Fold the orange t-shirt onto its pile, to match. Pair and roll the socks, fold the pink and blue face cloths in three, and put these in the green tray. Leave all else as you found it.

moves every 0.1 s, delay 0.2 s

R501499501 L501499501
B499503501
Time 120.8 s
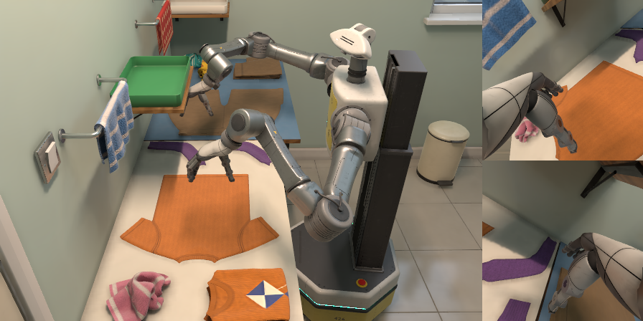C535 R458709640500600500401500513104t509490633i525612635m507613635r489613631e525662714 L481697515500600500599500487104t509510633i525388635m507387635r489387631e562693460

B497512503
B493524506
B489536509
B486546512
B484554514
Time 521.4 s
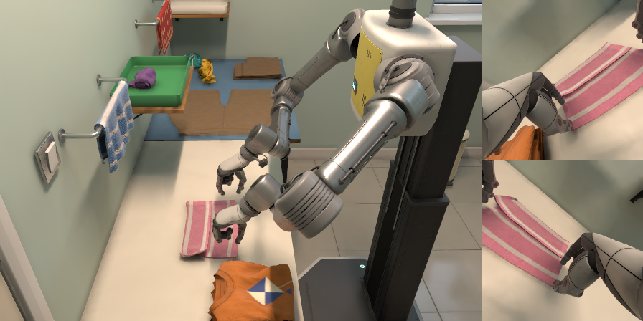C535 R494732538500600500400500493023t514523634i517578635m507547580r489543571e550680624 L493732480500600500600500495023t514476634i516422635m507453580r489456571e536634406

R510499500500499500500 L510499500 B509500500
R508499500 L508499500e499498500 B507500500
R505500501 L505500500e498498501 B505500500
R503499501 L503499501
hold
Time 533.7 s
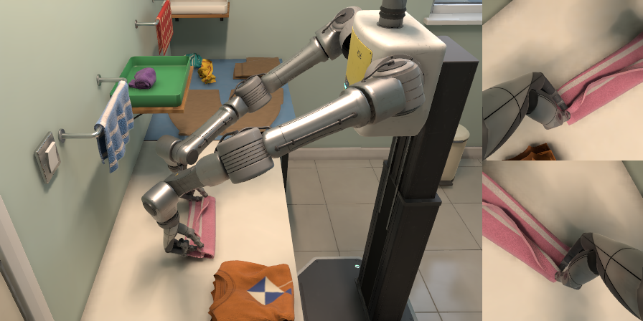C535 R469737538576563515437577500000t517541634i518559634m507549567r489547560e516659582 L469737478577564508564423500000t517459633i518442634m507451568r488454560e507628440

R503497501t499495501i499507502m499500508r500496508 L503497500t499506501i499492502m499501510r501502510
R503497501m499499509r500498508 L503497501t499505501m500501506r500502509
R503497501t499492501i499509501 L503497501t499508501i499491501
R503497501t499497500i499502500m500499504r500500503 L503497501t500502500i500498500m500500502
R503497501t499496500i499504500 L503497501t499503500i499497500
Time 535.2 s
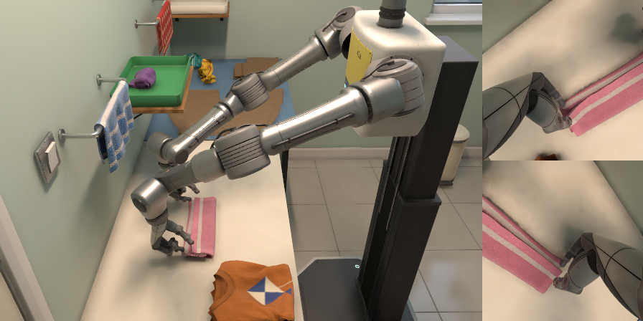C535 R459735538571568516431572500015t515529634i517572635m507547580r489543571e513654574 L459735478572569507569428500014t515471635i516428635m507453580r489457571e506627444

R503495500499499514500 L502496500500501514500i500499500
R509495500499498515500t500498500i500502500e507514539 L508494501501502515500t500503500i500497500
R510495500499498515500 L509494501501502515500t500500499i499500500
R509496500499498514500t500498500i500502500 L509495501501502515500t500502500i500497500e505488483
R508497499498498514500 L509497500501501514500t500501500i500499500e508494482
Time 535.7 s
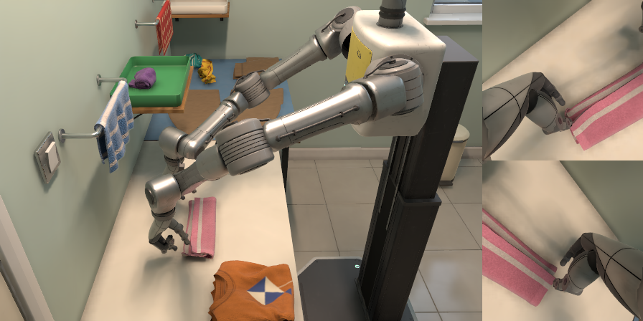C535 R456734538552583517416554498019t515526634i517575635m507547580r489543571e515659589 L456734478554584506584447498019t515474634i517425636m507453580r489457571e507620436

R508496499498498514500t499498500i499502500 L509497501501501514500t500503500i500497500
R508496500499499513500 L508497501501502514500
R506498500500500508500 L506498501501501509500
R503499500500500503500
hold
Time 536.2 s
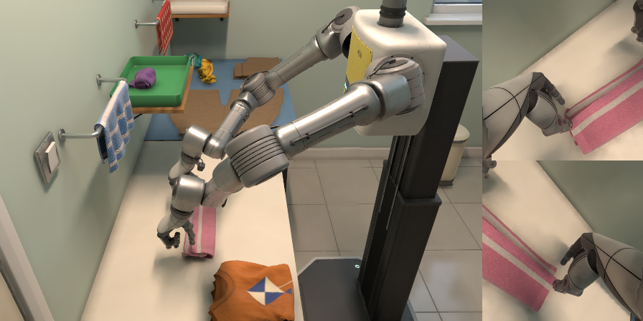C535 R459732537529594517405531494022t514524634i516577635m507547580r489543571e521665602 L459732478531595505595469495022t514476634i516422636m507453580r489457571e512617424

L500500501500500500500
L501499501
hold
hold
hold
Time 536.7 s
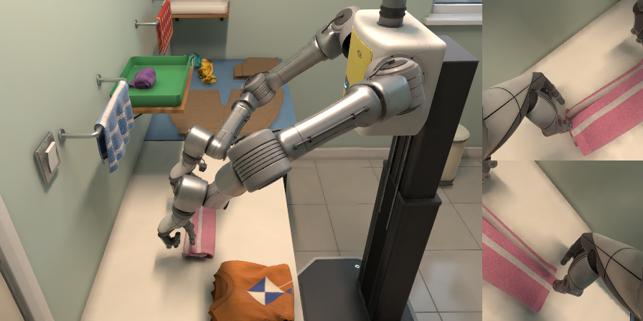C535 R459733537529594517405530494022t514524634i516578635m507547580r489543571e521665602 L459732478530595506595470495023t514476634i516422636m507453580r489457571e514619422

R503498500499499506500t500499500i500502500 L504498501500501506500t500501500i500499500
R506497500499498512500i500501500 L507497501500502512500
R509496500499498515500t500498500i500502500 L509496500500502515500t500502500i500498500
R509496499499498514500i500501500 L509496500501502515500i500499500
R508497499497493510500t500497500i500503500 L509497501502507512500t500503500i500498500e516515485
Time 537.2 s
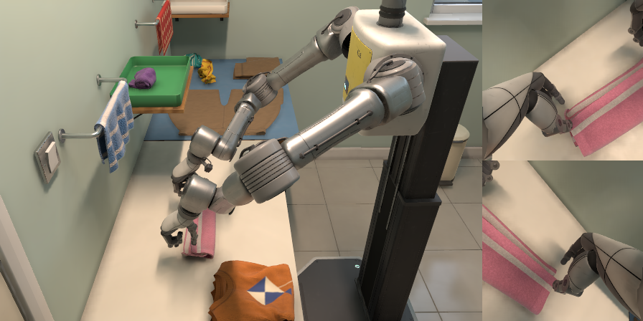C535 R460732537518597517402519493024t514523634i516579635m507547580r489543571e523667605 L460732478520598505598481493024t514477634i517421636m507453580r489457571e517622418

R507498500495487506500t500499500i500501500 L507499502501513508500t500501500i500499500e511507489
R507499501494484504500t500497500i500503500e504496525 L506499502501516506500t500503500i500497500e510505491
R508499502494484504500t500499500i500501500 L507498502501516506500t500501500i500499500e511505490
R508498501494484504500t500497500i500503500 L509497501501516506500t500503500i500497500
R509498500494484503500t500499500i500501500 L508497501502516506500t500501500i500499500
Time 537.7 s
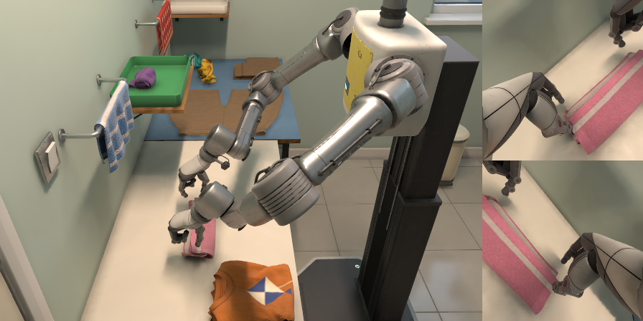C535 R463731536501599511404504473028t514520634i516582635m507547580r489543571e528669615 L463731478504600505597498474028t514480634i517418636m507453580r489457571e525628409

R508497501493484503500t500497500i500503500 L508499502502516506500t500503500i500497500
R507498501493484503500t500499500i500501500 L507499501501515506500t500501500i500499500
R507498501494484503500t500496500i500503500 L507498501501515505500t500503500i500497500
R507499501494484503500t500499500i500501500 L508498502501516505500t500501500i500499500
R507499501494484503500t500497500i500503500 L508498501501516506500t500504500i500497500
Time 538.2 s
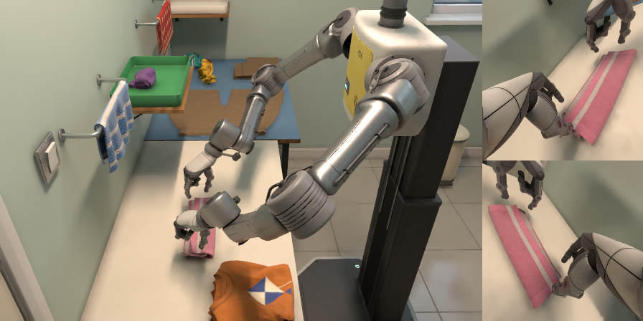C535 R466730535492600500416493447032t513518634i516585635m506547580r489543571e531667626 L466730478494600507585509448032t513482634i517416636m507453580r489457571e532632404

R507498501494484503500t500498500 L507498500501516506500
R505498501496484502500 L505499500501516503500
R503500501498484500500 L503500500501515501500
R500499501499485500500 L502499501501515500500
R501499501500485500500 L502499501500515500500
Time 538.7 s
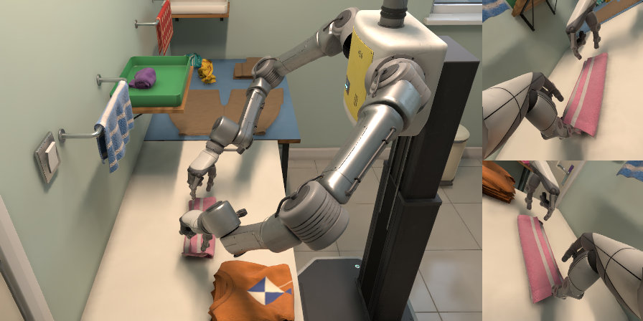C535 R469730535489599489435484425037t513515634i516588635m506547580r489543571e532662634 L469730479489599511565516426037t513486634i517413636m507453580r489457571e538636400

R502499501500485499500 L501498501500515500500
R502499501500485499500 L502498500500515499500
R502498501500485499500 L503499500500515499500
R502499501500485500500 L502499500500515500500
R502499501500485500500 L501499501500515500500
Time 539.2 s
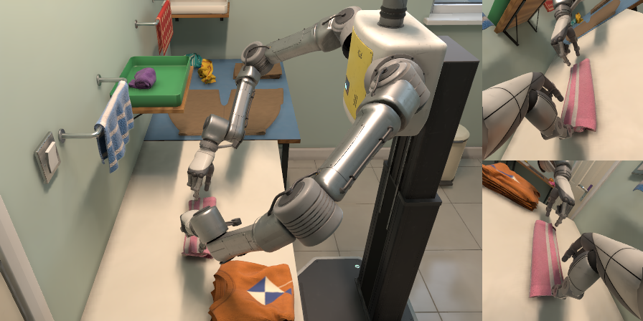C535 R470730535493599486458484410037t513514634i516588635m506547580r489543571e522648635 L470730479493599514542516411037t513486634i517413636m507453580r489457571e536635402

R502499501500485499500 L502499501500515500500
R501498501500485499500 L502499500500515500500
R501498501500485500500 L502499500500515500500
R502499501500485500500e480469462 L502499501500515499500
R503499501501486499500 L502498501499514499500e488504514
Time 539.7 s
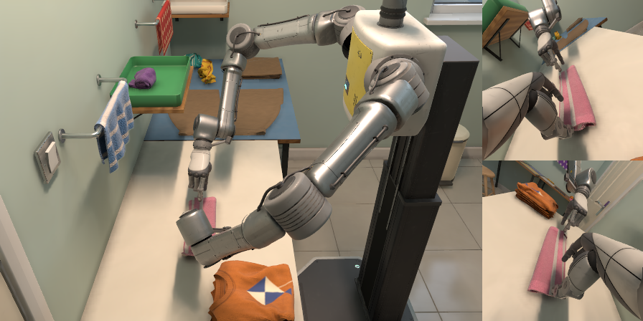C535 R470730535497599484484484403037t513514634i516588635m506547580r489543571e509628625 L470730479497599516516516403038t513486634i517413636m507453580r489457571e531634405

R503499501501490499500 L501498501499509500500
hold
R502499501
L501498501500500500500
hold
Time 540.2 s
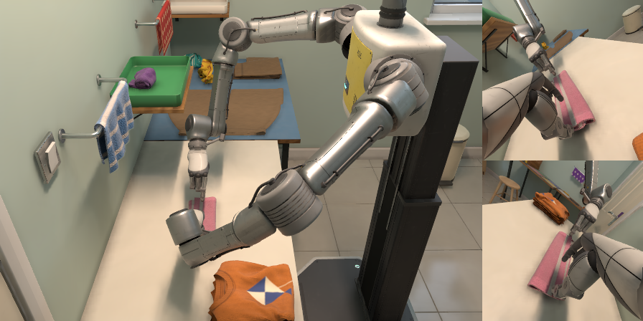C535 R470730535500599485501485401037t513514634i516588635m506547580r489543571e502617612 L471730479500599516500516401038t513486634i517413636m507453580r489457571e528635409

hold
hold
R501500500
hold
hold
hold
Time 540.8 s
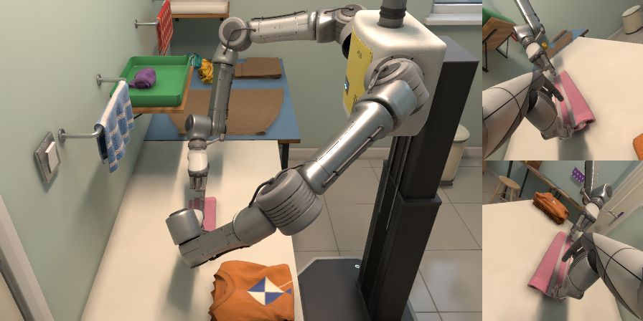C535 R470730535500599485501485401037t513514634i516588635m506547580r489543571e502617612 L471730479500599516500516401038t513486634i517413636m507453580r489457571e528635410

R499517504 L501518500
R498533507500501500500 L501534500
R499527506 L501528502
R500510503 L500509502
hold
R502498501500500501500
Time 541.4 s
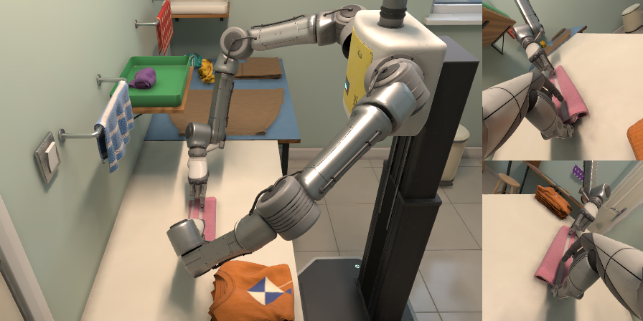C535 R470739537501599485500485401037t513514634i516588635m506547580r489543571e503625610 L471740479500599516500516401038t513486634i517413636m507453580r489457571e528643413

L502499500
hold
hold
hold
L501499501
